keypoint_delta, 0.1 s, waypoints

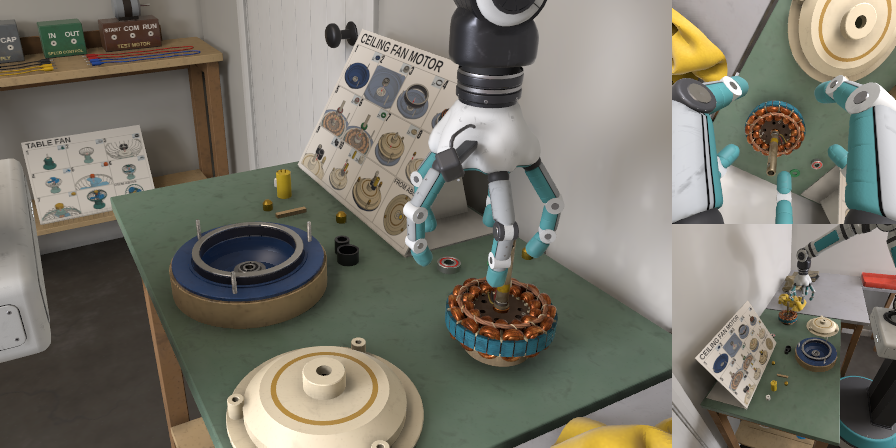R 140 325 591, 0 100 0, -13 0 99, 108, tips 0 -67 147, 57 -18 147, 35 48 146, -35 49 147, -57 -19 147. Base. Camera 511, -1 46 89, 100 1 0

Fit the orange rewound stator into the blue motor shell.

R536486543499499532502499468t500514500i482506500m489485500r511485500l517506500 B500500500
